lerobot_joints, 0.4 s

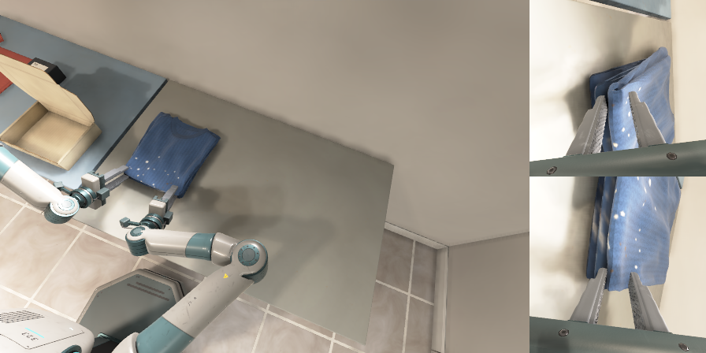R joints 86 35 -103 137 -160 87 15, 604 -90 71, 81 16 -57, 58 -1 82, 34. L joints 106 28 -127 137 -155 85 33, 610 129 70, 82 -3 -57, 57 -2 82, 34. Torso joints 573. Base. Camera 375 -450 983, 42 4 -90, 32 -94 10
{"right_j1.pos": 86.0, "right_j2.pos": 35.2, "right_j3.pos": -103.4, "right_j4.pos": 137.2, "right_j5.pos": -159.5, "right_j6.pos": 87.5, "right_j7.pos": 15.2, "right_grip.pos": 26, "left_j1.pos": 105.7, "left_j2.pos": 28.3, "left_j3.pos": -127.4, "left_j4.pos": 136.9, "left_j5.pos": -155.5, "left_j6.pos": 84.6, "left_j7.pos": 33.2, "left_grip.pos": 27, "t1.pos": 573.2, "forward.pos": 0.0, "left.pos": 0.0, "turn_left.pos": 0.0}

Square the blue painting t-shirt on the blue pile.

{"right_j1.pos": 87.4, "right_j2.pos": 35.1, "right_j3.pos": -100.8, "right_j4.pos": 140.5, "right_j5.pos": -151.2, "right_j6.pos": 89.4, "right_j7.pos": 16.2, "right_grip.pos": 26, "left_j1.pos": 108.9, "left_j2.pos": 28.9, "left_j3.pos": -125.8, "left_j4.pos": 140.2, "left_j5.pos": -147.4, "left_j6.pos": 82.8, "left_j7.pos": 32.8, "left_grip.pos": 27, "t1.pos": 573.2, "forward.pos": 0.1, "left.pos": -0.1, "turn_left.pos": 0.0}
